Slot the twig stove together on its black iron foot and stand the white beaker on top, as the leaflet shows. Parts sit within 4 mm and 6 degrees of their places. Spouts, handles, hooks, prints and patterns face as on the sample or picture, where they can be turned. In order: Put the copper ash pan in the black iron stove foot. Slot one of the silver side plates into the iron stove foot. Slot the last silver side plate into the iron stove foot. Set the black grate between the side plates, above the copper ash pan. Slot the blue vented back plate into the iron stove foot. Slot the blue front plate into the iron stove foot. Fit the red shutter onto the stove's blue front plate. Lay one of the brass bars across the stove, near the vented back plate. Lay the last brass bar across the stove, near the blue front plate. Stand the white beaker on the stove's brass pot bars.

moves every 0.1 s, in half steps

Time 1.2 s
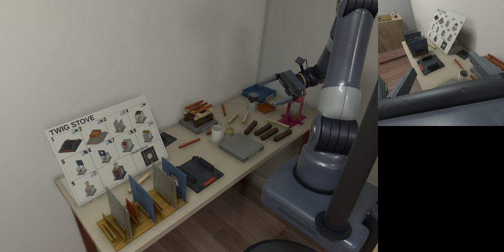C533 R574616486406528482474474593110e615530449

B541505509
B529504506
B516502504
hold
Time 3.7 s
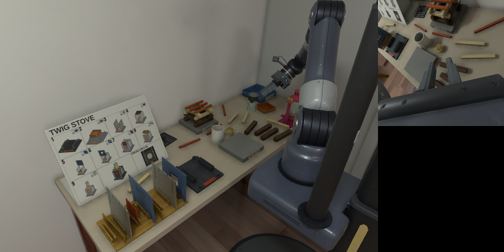C533 R586642537427567489505521598023e611546483

R535536555487524475500
R536532553489524476500
R537532551491526476500
R537532551491528476500
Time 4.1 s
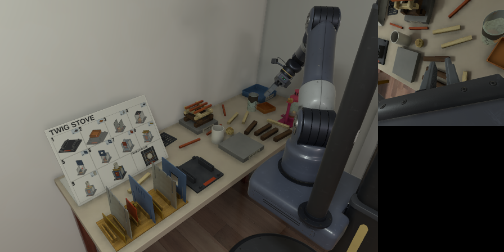C533 R595651550441580495530528591019e612551488

R535530550491526476500
R535526550493526477500
R537526549495528475500
R535526549497528476500
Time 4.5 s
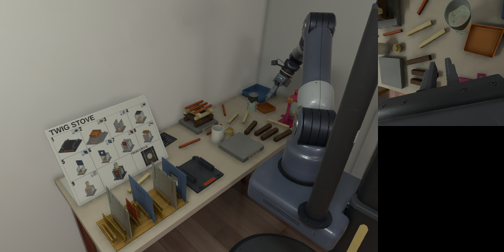C533 R602657560453588499550528582019e612557493

R533524550496530478500
R533524550498530479500
R533522550501530477500
R532526552503530478500
